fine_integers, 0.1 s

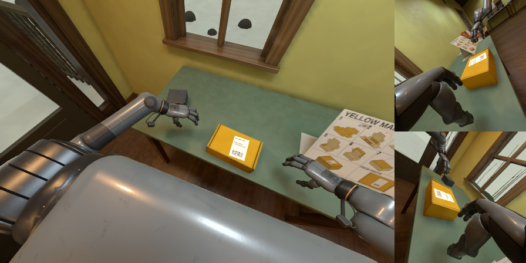R 371 -303 130, 20 24 -95, 60 74 31, 71, tips 17 3 123, 28 90 125, 6 90 125, -16 90 121. L 437 200 128, 13 -29 -95, -39 87 -32, 70, tips 17 -3 124, 27 -89 125, 6 -90 125, -16 -90 121. Base. Head 21 60. Camera 112 24 686, 46 18 -87, 36 -93 0
37089,-30296,12951,10103,28262,4487,7069,1660,309,12305,2752,9016,12506,560,9041,12489,-1643,8981,12117,43727,19972,12807,-6342,29666,-4813,6997,1711,-342,12372,2745,-8942,12496,560,-9037,12481,-1648,-9024,12092,0,0,0,3682,10498

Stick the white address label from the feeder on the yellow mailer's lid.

done
